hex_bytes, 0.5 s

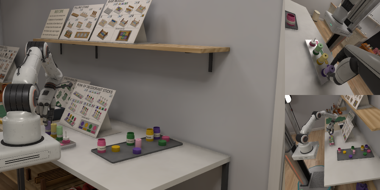R -538 531 1938, -1 100 -3, -19 -3 -98, 16, tips 21 40 177, 22 92 178, 9 64 88, -15 60 80, -31 59 73. Base. Camera 626, 0 19 98, 100 -1 0

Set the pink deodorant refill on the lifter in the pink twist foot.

8CD82D66E800800800D387FD7B880380084B8038017F18567FA7F08437F37FF836800800800
